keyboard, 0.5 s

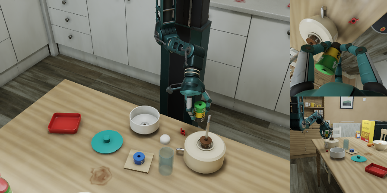R 197 868 968, 18 95 -27, 48 16 86, 35, tips 0 -31 153, 11 6 150, -29 17 152. Camera 1009, -1 63 78, 100 1 0

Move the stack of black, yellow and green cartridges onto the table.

> a2 f96 w14 q1 x15
